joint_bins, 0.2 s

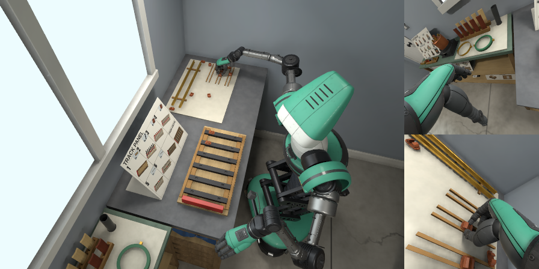R joints 88 114 -85 76 110 -42 -18, 342 -766 832, 3 -4 -100, 90 -44 4, 4, tips 15 33 124, 16 60 125, 6 44 72, -10 40 64, -21 39 58. L joints 65 56 -2 111 55 -113 25, 515 386 1026, 1 -1 -100, -99 -17 -1, 96, tips 15 12 123, 21 -106 124, 4 -106 125, -13 -107 122, -28 -104 102. Torso joints 135. Base. Camera 662 646 2046, -8 -60 -80, -99 14 0

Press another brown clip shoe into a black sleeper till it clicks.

127 129 131 129 127 125 129 0 128 129 128 128 126 127 128 128 126 128 128 126 128 128 127 128 128 128 128 128 128 128 255 128 128 128 128 128 128 128 128 128 128 128 128 128 128 128 128 128 128 128
